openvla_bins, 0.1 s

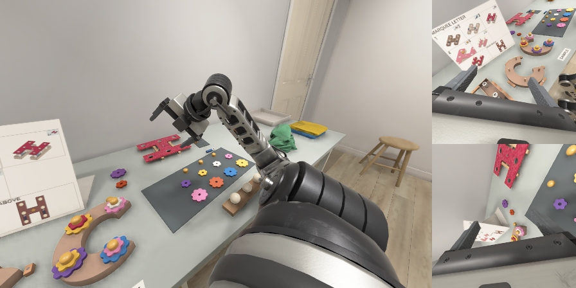R -144 -39 447, -70 37 61, 65 67 35, 110. L -509 213 -7, 1 -2 100, 88 48 0, 110. Base. Head -59 29. Camera 407, 0 -87 -48

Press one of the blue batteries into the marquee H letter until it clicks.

128 128 129 107 140 144 255 128 128 128 128 128 128 255 128 128 128 128 128
